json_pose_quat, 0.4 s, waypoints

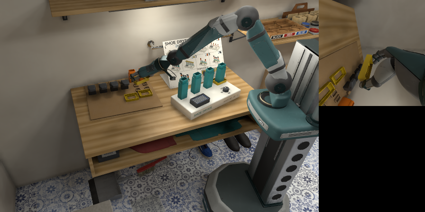R 675 -266 1018, 28 -64 -72, 94 32 8, 75, tips 16 2 124, 24 94 125, 6 89 125. Base. Camera 766 905 1751, -13 -77 -62, -99 15 1
{"arm": {"position": [0.675, -0.266, 1.018], "rotation": [0.323, 0.552, 0.745, -0.187], "gripper": 0.075, "thumb": [0.016, 0.002, 0.124], "index": [0.024, 0.094, 0.125], "middle": [0.006, 0.089, 0.125]}, "base": [0.000, 0.000, 0.000]}

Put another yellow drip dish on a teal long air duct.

{"arm": {"position": [0.673, -0.265, 1.020], "rotation": [0.325, 0.552, 0.745, -0.186], "gripper": 0.060, "thumb": [0.016, 0.007, 0.125], "index": [0.024, 0.087, 0.125]}, "base": [-0.058, -0.001, 0.030]}
